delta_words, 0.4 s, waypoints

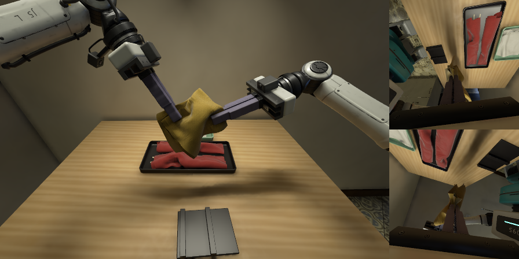R 53 190 330, -92 33 -19, 23 8 -97, 3. L -48 180 326, 51 85 -14, 1 15 99, 3. Base. Head 0 34. Camera 452, 0 57 82, 100 0 0

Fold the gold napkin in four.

R left 2 down 10 away 5 tipnear 2 cw 3 tipleft 5 open 3 L right 1 up 6 away 6 tipaway 4 tipleft 10 close 3 B500500500 E500501
